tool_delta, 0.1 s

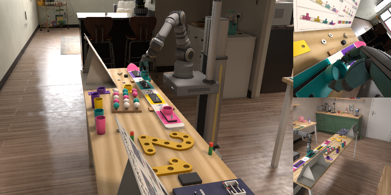R -4 501 1699, 0 100 1, -52 0 85, 42, tips 13 11 104, 18 65 106, 4 66 106. Base. Camera 589, 1 36 93, 100 -2 0

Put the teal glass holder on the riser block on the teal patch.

R501491511501501504485t501514498i499491499m500494499 B500500500
